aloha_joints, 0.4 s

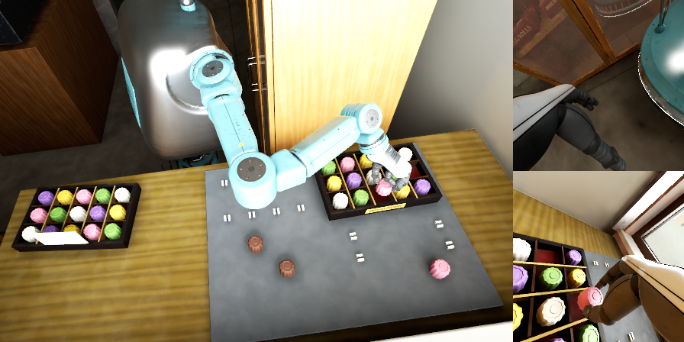R joints 115 104 -100 117 53 -83 75, 397 -590 912, 0 0 -100, 49 -87 0, 19, tips 15 22 124, 15 70 125, 7 43 67. L joints -21 23 -19 52 32 3 -2, 40 350 362, -34 0 -94, -94 0 34, 96, tips 15 12 123, 21 -106 124, 4 -106 125. Torso joints 209. Base. Camera -64 -896 1642, 20 55 -81, 91 -42 -6
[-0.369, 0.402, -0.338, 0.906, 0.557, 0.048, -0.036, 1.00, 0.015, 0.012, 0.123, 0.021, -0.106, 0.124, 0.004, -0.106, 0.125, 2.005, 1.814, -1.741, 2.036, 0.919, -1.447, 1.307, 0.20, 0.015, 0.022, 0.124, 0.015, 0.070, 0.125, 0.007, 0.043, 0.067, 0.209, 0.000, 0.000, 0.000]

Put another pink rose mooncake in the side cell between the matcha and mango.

[-0.369, 0.403, -0.339, 0.906, 0.558, 0.049, -0.036, 1.00, 0.015, 0.012, 0.123, 0.021, -0.106, 0.124, 0.004, -0.106, 0.125, 1.965, 1.805, -1.786, 2.025, 0.893, -1.393, 1.356, 0.05, 0.015, 0.027, 0.123, 0.015, 0.065, 0.124, 0.007, 0.043, 0.067, 0.209, 0.000, 0.000, 0.000]
